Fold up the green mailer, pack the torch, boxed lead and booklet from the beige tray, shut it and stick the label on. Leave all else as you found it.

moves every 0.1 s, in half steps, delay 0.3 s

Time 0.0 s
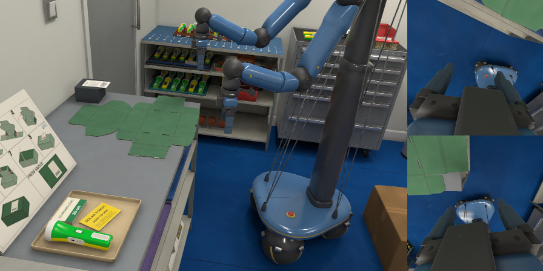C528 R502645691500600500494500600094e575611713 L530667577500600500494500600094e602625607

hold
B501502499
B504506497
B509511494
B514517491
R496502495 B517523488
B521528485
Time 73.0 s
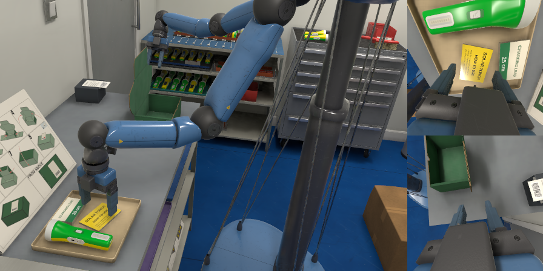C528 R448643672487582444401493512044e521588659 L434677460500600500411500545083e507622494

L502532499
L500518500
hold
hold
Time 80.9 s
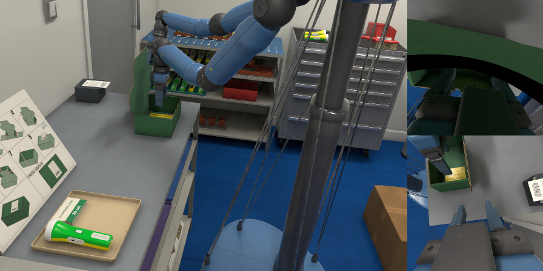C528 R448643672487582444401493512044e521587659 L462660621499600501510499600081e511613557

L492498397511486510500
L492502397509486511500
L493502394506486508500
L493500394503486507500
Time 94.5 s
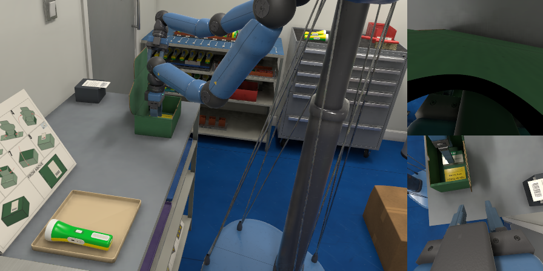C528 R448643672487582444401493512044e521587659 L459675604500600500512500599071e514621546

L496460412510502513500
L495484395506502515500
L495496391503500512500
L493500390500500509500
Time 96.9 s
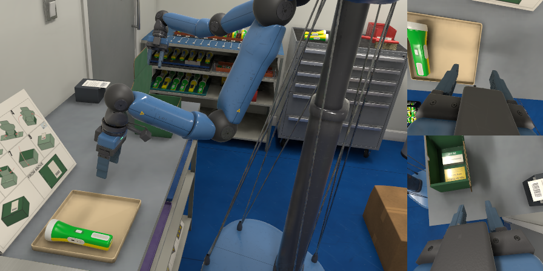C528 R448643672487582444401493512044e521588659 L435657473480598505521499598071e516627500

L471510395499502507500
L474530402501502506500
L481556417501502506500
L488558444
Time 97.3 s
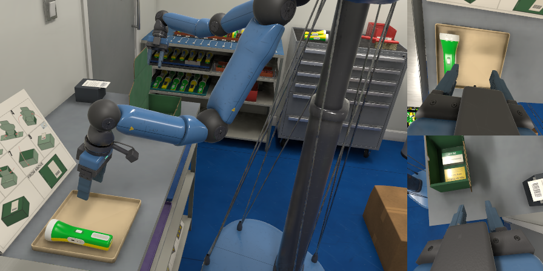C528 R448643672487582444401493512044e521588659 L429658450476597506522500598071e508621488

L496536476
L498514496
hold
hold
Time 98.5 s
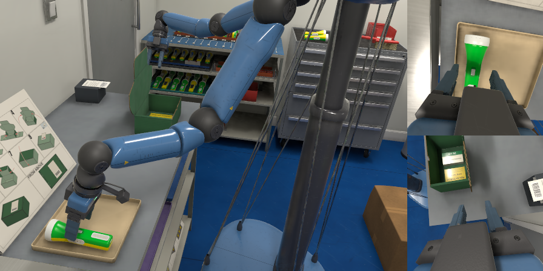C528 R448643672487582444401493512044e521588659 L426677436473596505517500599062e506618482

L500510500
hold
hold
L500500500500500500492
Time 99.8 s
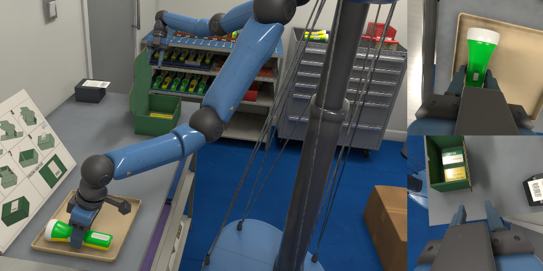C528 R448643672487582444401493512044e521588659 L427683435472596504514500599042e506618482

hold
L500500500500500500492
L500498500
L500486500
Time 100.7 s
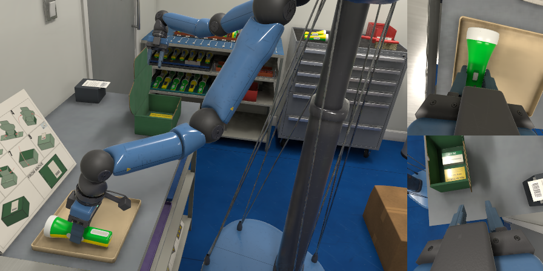C528 R448643672487582444401493512044e521588659 L427678436473596504515500599035e506618482

L517434573502524499500
L523458591502526499500
L526480602502528499500
L528494608502530499500
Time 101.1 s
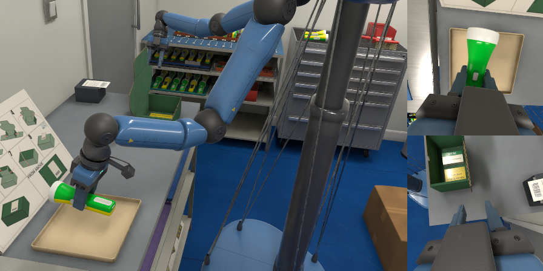C528 R448643672487582444401493512044e521587659 L429658446473596507527501596035e508621486

L528498608500530500500
L528500608500530500500
L528500608501530502500
L528500608500530504500
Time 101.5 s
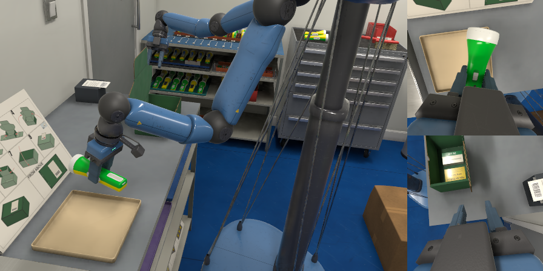C528 R448643672487582444401493512044e521587659 L435654471475596513549501587035e516627498

L527500606500530504500
L527500606500530504500
L527500606502528504500
L530500607501528502500
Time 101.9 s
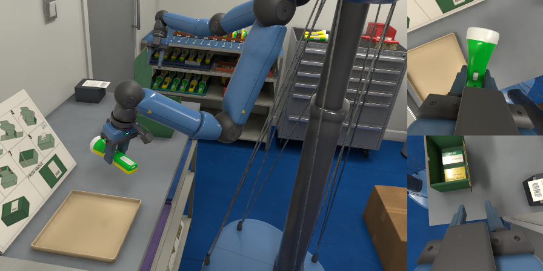C528 R448643672487582444401493512044e521587659 L441654495476596517567503574035e525630506

L530500607501530502500
L527500606501530502500
L529500605502530499500
L529500605502530499500
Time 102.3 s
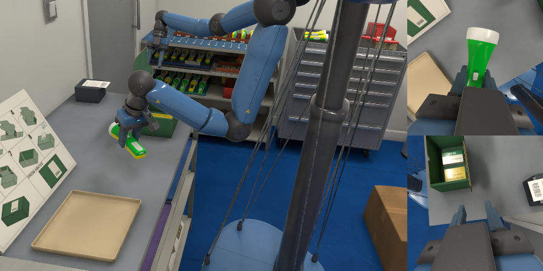C528 R448643672487582444401493512044e521587659 L447654518479595521582505558035e532632512

L529500605502528499500
L530500607502528499500
L527500606501528497500
L523500606500528496500
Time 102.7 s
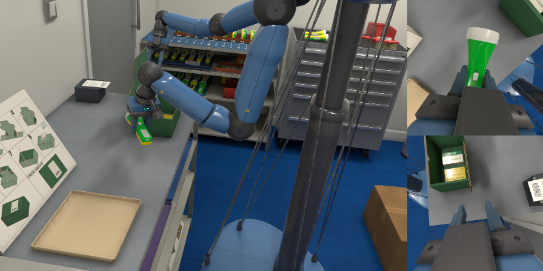C528 R448643672487582444401493512044e521587659 L452654539483595525591505541035e534632514

L519498607500526496500
L515500609500522496500
L511500609500520496500
L508498608500520496500
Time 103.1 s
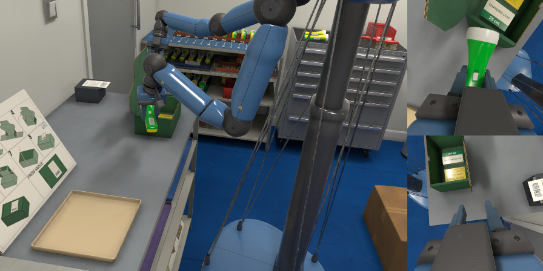C528 R448643672487582444401493512044e521588659 L458654562491596527598503521035e531632518

L506498607499520498500
L504498608500520500500
L504504608502518499500
L502514604502518499500
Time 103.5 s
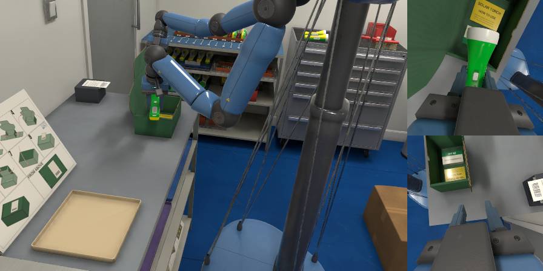C528 R448643672487582444401493512044e521588659 L460654586498596527600500505035e523629527

L500542585503514501500
L497570563503510501500
L495592533
L491596510
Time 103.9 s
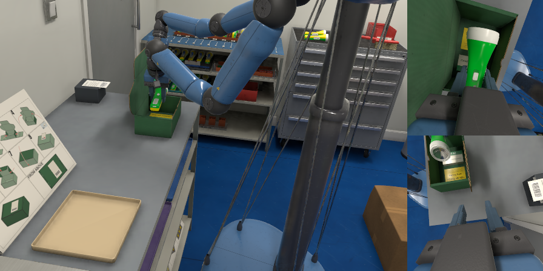C528 R448643672487582444401493512044e521588659 L460659611503596527600500490035e515623542

L496570500
L497536499
L500518500
L500508500
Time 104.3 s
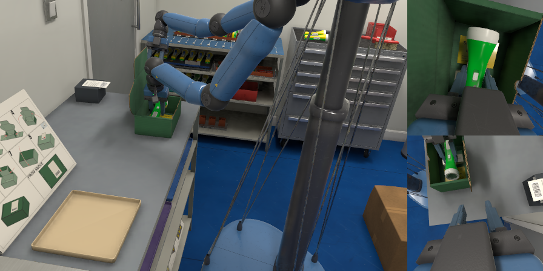C528 R448643672487582444401493512044e521588659 L459678615503596527599500488035e514622543

hold
L500502500
hold
hold
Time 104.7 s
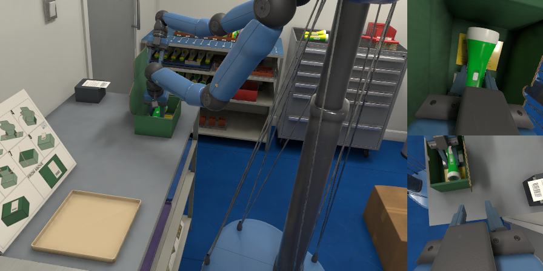C528 R448643672487582444401492512044e521587659 L459680615503596527599500488035e514622543

L502502499500500500517
hold
L500502500
hold
hold
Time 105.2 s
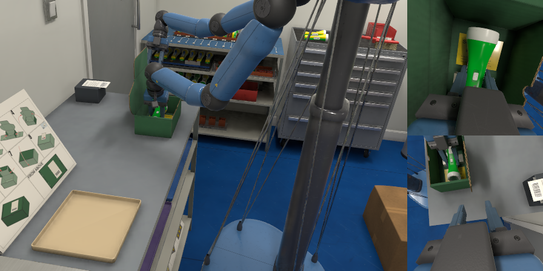C528 R448643672487582444401493512044e521587659 L459680615503596526599500488035e514622544

hold
L500486500
L500464500
L501440497496500502500
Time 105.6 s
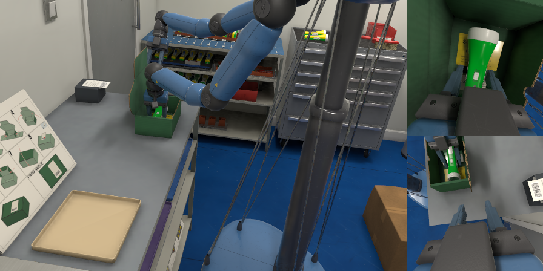C528 R448643672487582444401493512044e521588659 L459681615503596527599500488052e514622543

L506418493487500501500
L505410482486500502500
L500416465491502504500
L494434442500502504500
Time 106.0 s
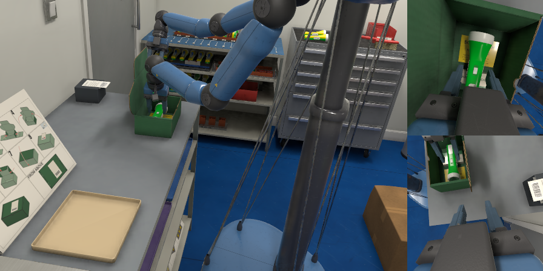C528 R448643672487582444401493512044e521587659 L459668614502597523599500488052e514621545

L489458420511502506500
L486476410520502506500
L485482406522502506500
L483482407522502506500
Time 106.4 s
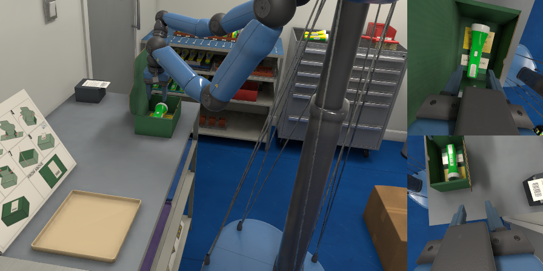C528 R448643672487582444401493512044e521587659 L459654605499598522599504487052e514622543

L485482411522502506500
L485484411523502507500
L485482411521502508500
L474480417519502505500
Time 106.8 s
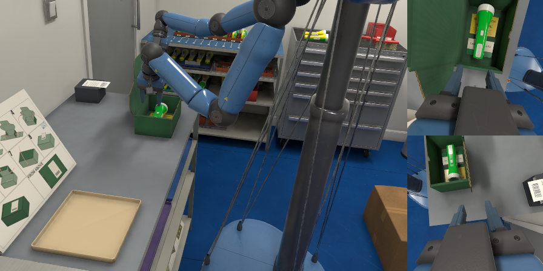C528 R448643672487582444401493512044e521587659 L455649582494591540598512487052e523629525

L456480430517502499500
L434484455512500493500
L417486491505496487500
R498498486501502497500 L433488525500496485500
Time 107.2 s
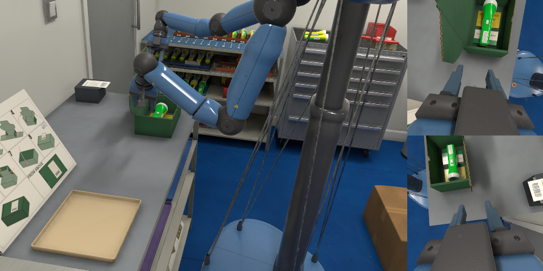C528 R448643672487582444401492512044e521587659 L449645564492584554598517488052e524630517

R498492457502506495500 L472488552496498486500
R499488439502506490500 L501488563496500486500
R499488439501504488500 L509488555497500488500
R497490458499500492500 L507492536498500490500
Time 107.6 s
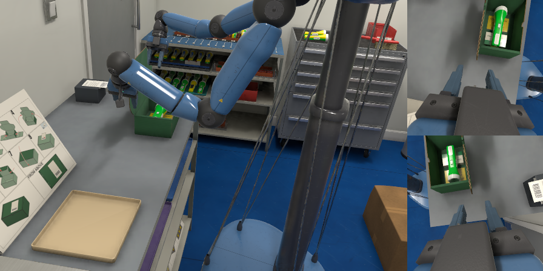C528 R448643669488582445401494513044e521589658 L436643565499583556599508490052e510626519

R498498481498500495500
R498500496499500498500 L500500504
hold
hold
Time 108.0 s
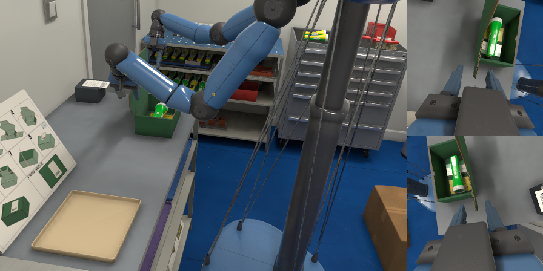C528 R447640659492583445401500515044e521595651 L437641576506584554599499490052e504622524

hold
hold
L503498497
hold
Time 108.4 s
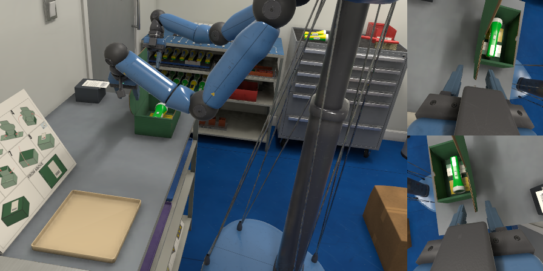C528 R447641659492583445401501515044e521595650 L437641576506584554599499490052e504622524

L500500500
hold
hold
R501500497500500500460 L503498501502498499460
R500500496500500500460 L503498501502496499460
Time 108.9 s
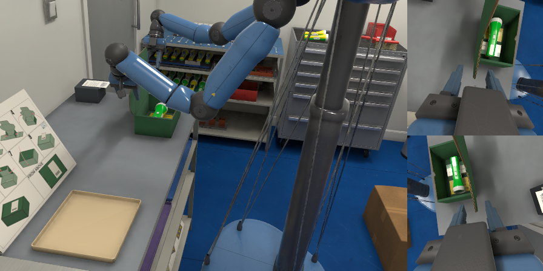C528 R447641659492583445401501515044e521595650 L437641576506584554599499490052e504622524

R498498496500500500460 L502500499500498500460
R499498498500500500461
hold
R502500499500502500500 L500498500500498500460
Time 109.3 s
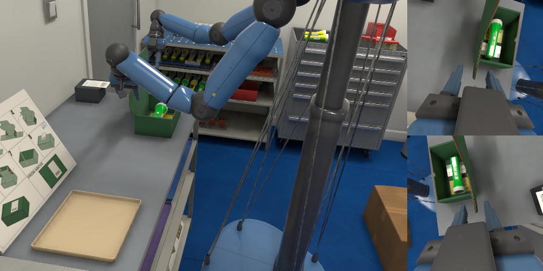C528 R447641658492583445401501515031e521595650 L437641576506583555600499491052e505623524

R506500499500508500500 L504498500500492500500
R510500498500518500500 L511500500500484500500
R514500496500526500500 L515500500500474500500
R517500495500532500500 L518498501500468500500
